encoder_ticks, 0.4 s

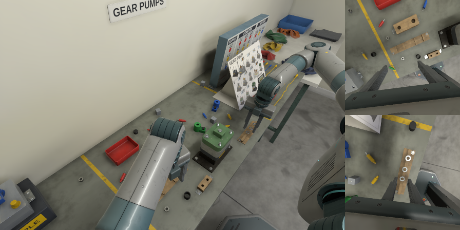R joints 89 60 -104 141 -102 81 -13, 395 -272 50, 0 0 -100, -100 -9 0, 36. L joints 101 61 -95 129 97 -90 53, 464 297 171, 0 -1 -100, -26 -96 1, 108. Torso joints 715. Base. Camera 271 525 777, 45 -56 -69, -76 -65 4
3063,2732,862,3648,887,2969,1895,36,3199,2740,971,3514,3156,1022,2646,108,715,0,0,2048

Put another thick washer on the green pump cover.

3038,2725,833,3634,841,2944,1897,36,3199,2740,971,3514,3156,1022,2646,108,715,0,0,2048
